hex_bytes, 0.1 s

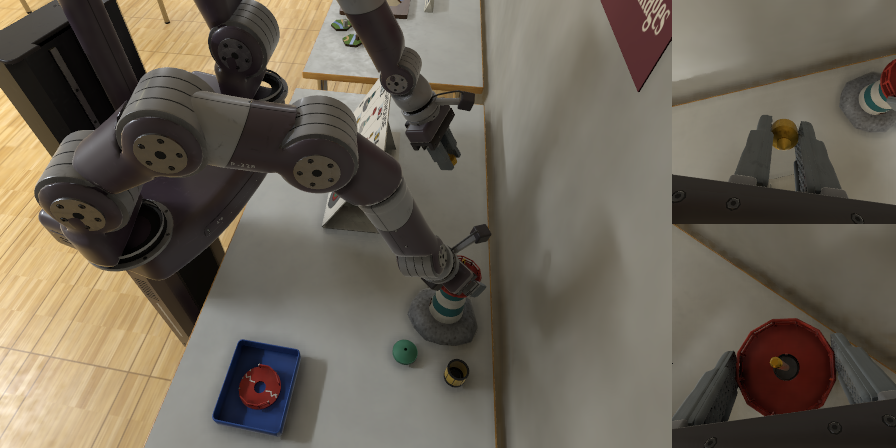R 231 735 450, 50 79 35, 58 -1 -82, 85. L 219 615 653, 52 85 -10, -51 22 -83, 24. Base. Camera 917, -2 78 62, 100 3 0

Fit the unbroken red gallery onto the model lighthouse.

7EF7FA8188008008002F7800800800800800800D63800800800
